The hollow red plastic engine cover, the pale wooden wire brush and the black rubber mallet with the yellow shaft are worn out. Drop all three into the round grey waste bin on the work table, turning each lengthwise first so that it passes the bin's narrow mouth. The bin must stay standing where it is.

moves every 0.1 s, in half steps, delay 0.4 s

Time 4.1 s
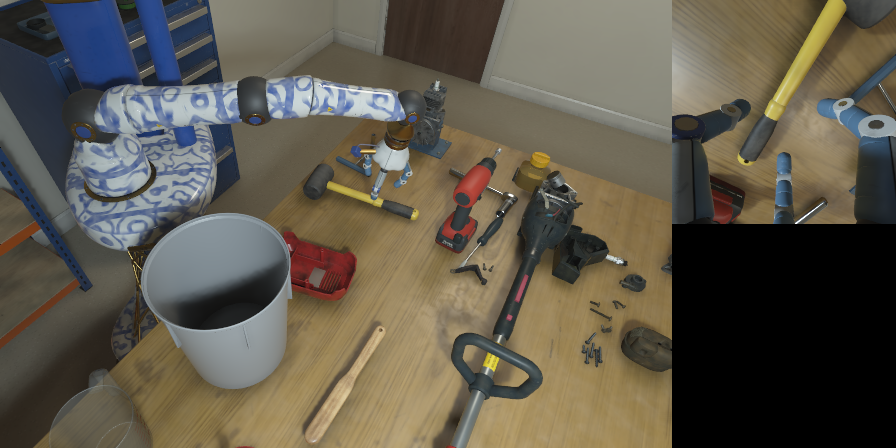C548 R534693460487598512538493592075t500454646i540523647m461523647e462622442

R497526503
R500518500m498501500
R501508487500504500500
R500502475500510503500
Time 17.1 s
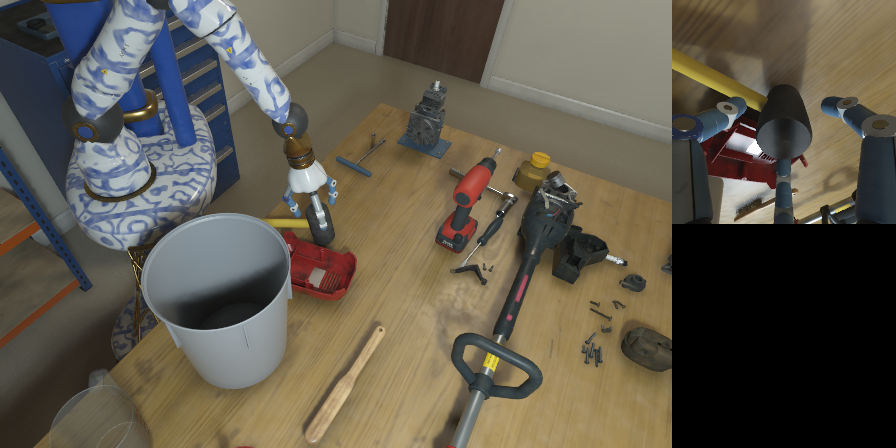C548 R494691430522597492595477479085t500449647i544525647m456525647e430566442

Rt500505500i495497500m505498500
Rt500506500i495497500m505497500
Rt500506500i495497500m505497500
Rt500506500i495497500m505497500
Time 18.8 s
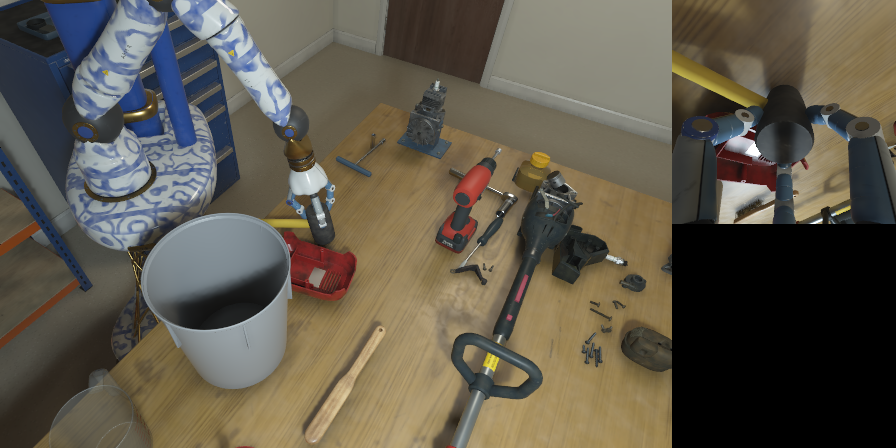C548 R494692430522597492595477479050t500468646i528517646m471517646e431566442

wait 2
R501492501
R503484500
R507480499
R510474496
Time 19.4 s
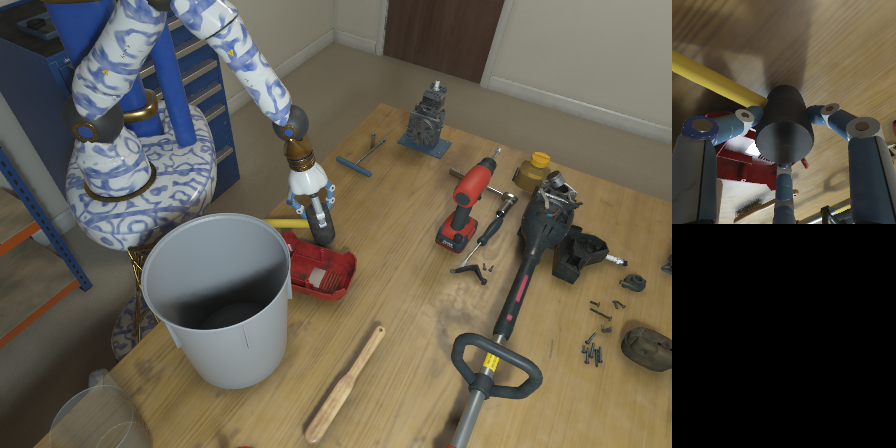C548 R494691430522597492595477479050t500468646i528517646m471517646e431566442

R516472496
R517470497
R520472497
R517478497
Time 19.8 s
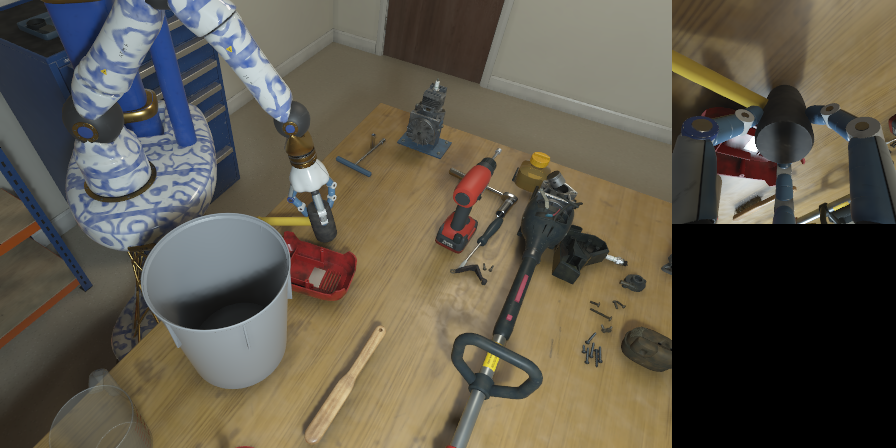C548 R495688429522597492595477479050t500468646i528517646m471517646e430565441

R510486499
hold
hold
hold
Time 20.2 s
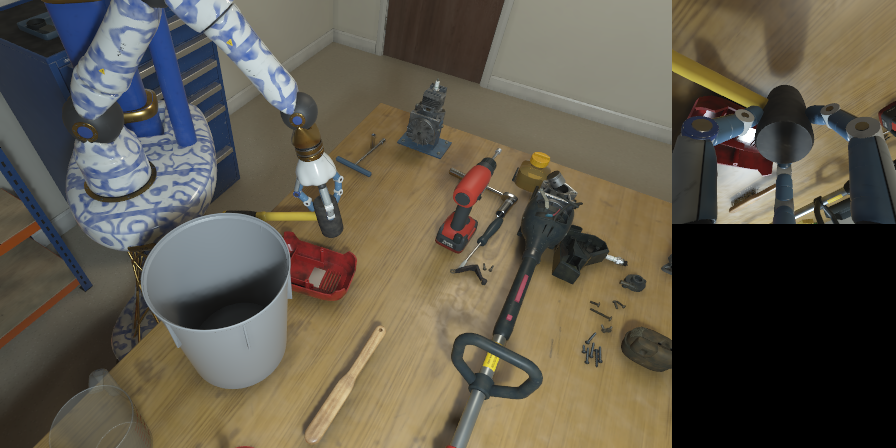C548 R499683429522597492595477479050t500468646i528517646m471517646e428564441

hold
hold
R499500499
R499500499500500503500
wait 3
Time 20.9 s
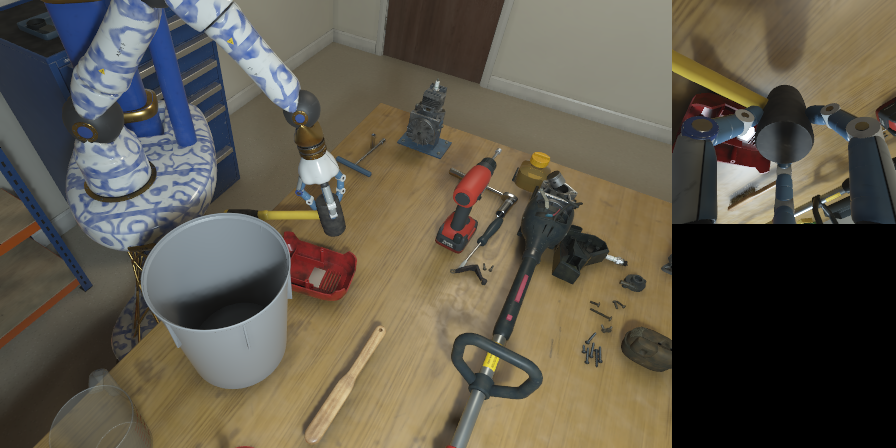C548 R500682429522597492595477479050t500468646i528517646m471517646e428564441

R504476499
R510450496500498503500
R510426490499492507500
R507414484497488511500
R497408477494484517500e477486497
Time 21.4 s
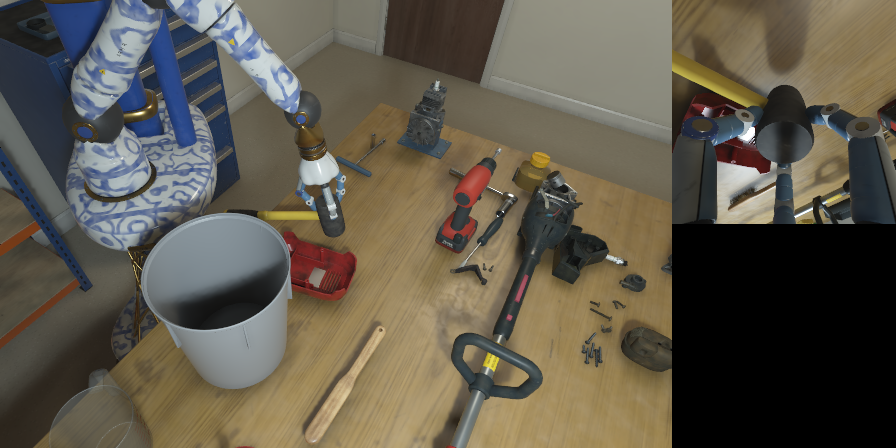C548 R500683428521597492595477479050t500468646i528517646m471517646e429565441

R487408473494478523500e483488497
R480416472492476526500
R476424470492476526500
R472432472492476526500
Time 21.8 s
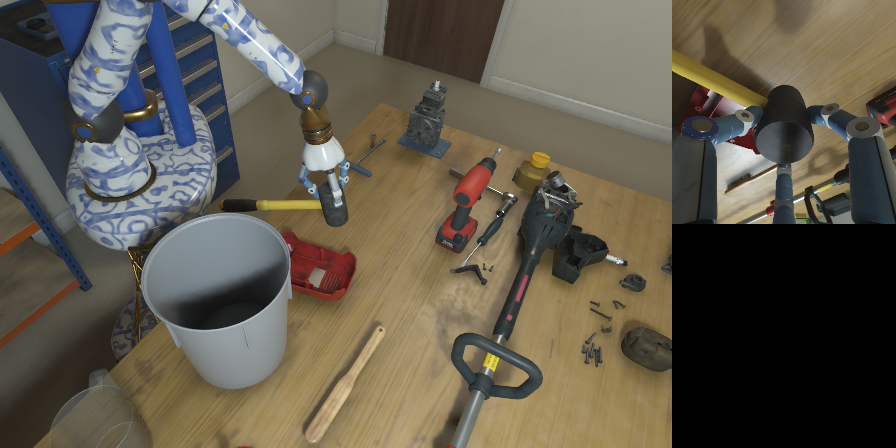C548 R502669426518598492597481484050t500468646i528517646m471517646e424561439

R472438472489476526500
R470440470489478526500
R469442469487478527500
R467444465487478527500
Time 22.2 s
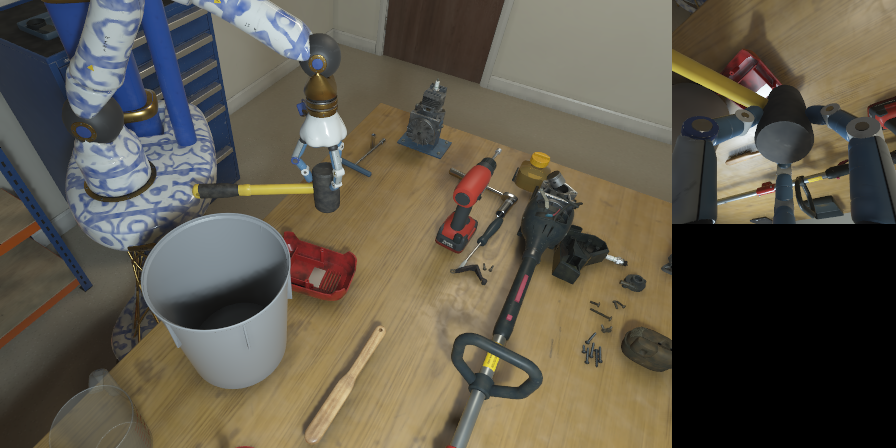C548 R498651420503599489600497501050t500468646i528517646m471517646e421559438

R467444465487478527500
R467446462487478527500
R467448459487478527500
R467452456486480528500
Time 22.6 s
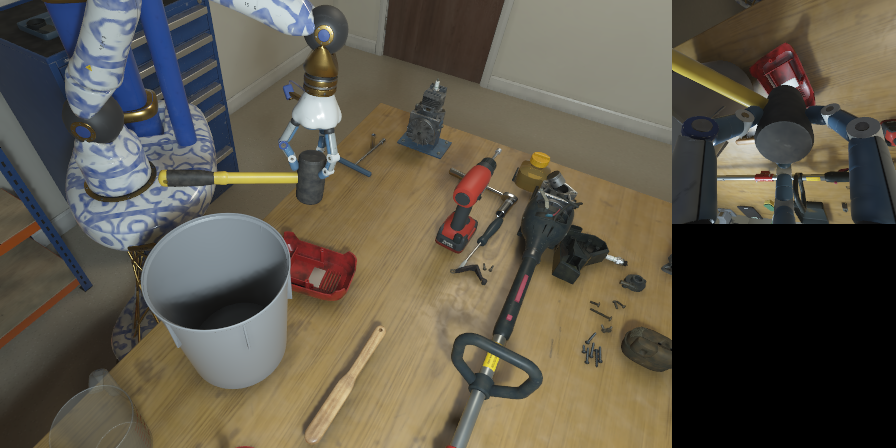C548 R491639414489597481597515518050t500468646i528517646m471517646e420558438

R466456455486480528500t500532485m538476475
R467462451486480528500
R467466448486480528500
R469472446486482528500
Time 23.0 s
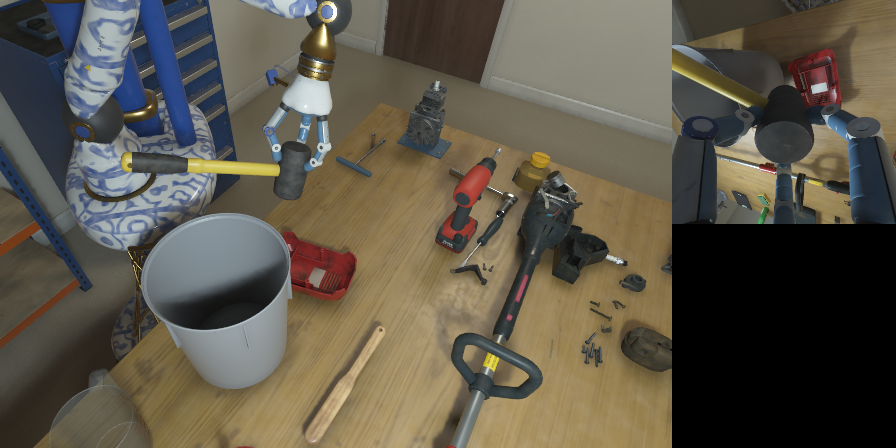C548 R483628406476592470589534532050t500468646i528517646m471517646e419558437

R469478444486482528500
R469488441487480530500
R469494438487480530500
R470500434487480530500
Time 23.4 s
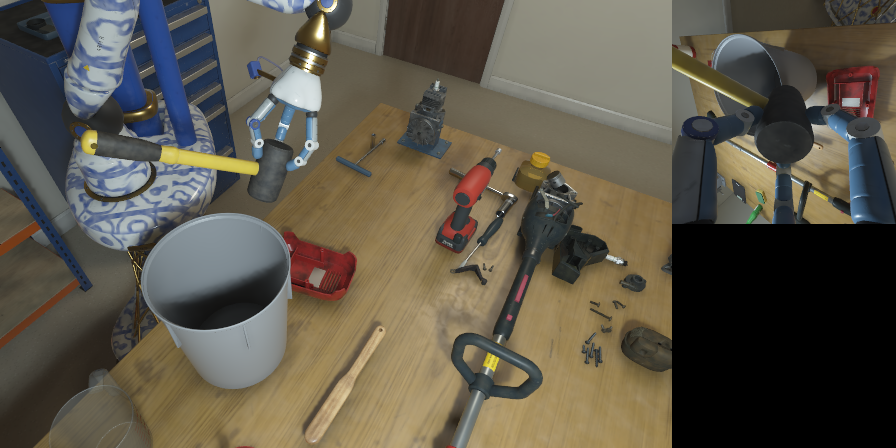C548 R476619395464583457575553540050t500468646i528517646m470517646e419558436

R470506434487482527500
R473510437487482527500
R477516444487484524500i464477476m539478475
R484536462486488520500
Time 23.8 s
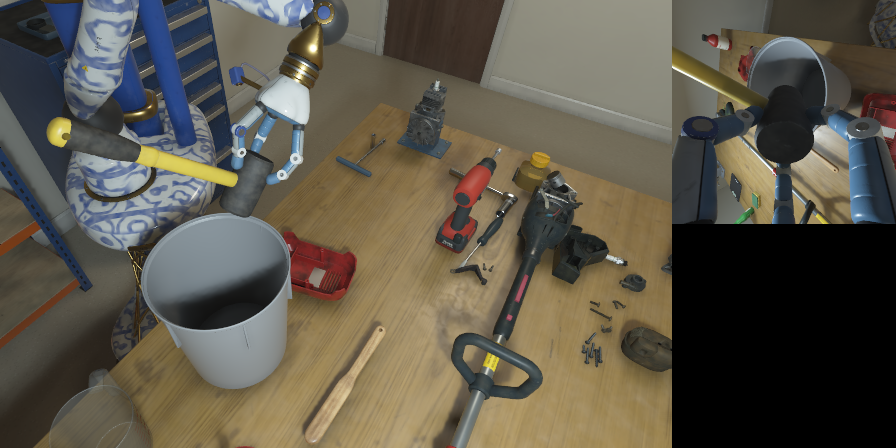C548 R469616382455571445556570545050t500468646i528517646m470517646e419558435

R491554480486492514500e527516507
R497558494489496511500
R500548500490498507500
R500536500493500504500
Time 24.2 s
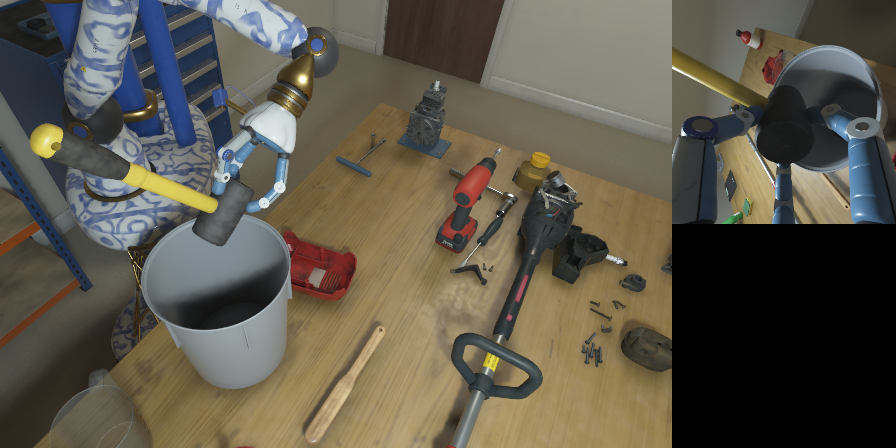C548 R463618368451557434536582545050t500468646i528517646m471517646e419559433

R499526501494500503500
R499512501
R499502501
hold
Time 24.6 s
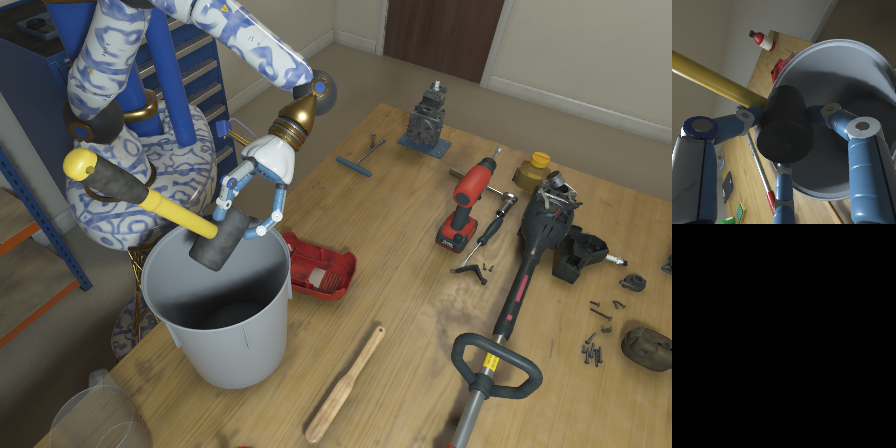C548 R462629365449548428527588539050t500468646i528517646m471518646e425562433

hold
R500498500499500501500t500510497i480488491m521486490
Rt500501500i519511502m481511502
Rt500501500
